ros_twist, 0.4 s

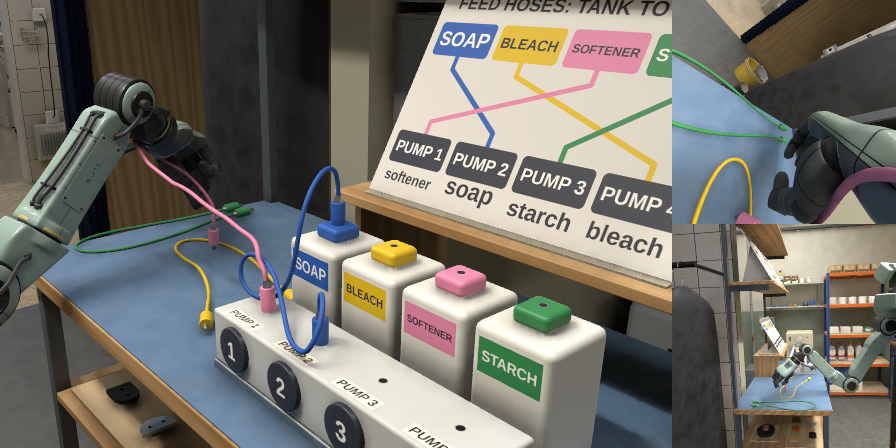R 291 605 73, 44 23 -87, -40 92 5, 13, tips 23 34 129, 23 80 130, 7 53 89, -14 48 80. Base. Camera 904 -453 443, -31 89 -32, 94 33 0

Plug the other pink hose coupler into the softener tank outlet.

twist: {linear: {x: 0.000, y: 0.000, z: 0.000}, angular: {x: 0.00, y: 0.00, z: 0.00}}
gripper: {position: 0.014}
thumb: {thumb_x: 0.000, thumb_y: 0.000, thumb_z: 0.000}
index: {index_x: 0.000, index_y: 0.000, index_z: 0.000}
middle: {middle_x: 0.000, middle_y: 0.000, middle_z: 0.000}
ring: {ring_x: 0.000, ring_y: 0.000, ring_z: 0.000}
cmd_vel: {linear: {x: 0.000, y: 0.000}, angular: {z: 0.000}}
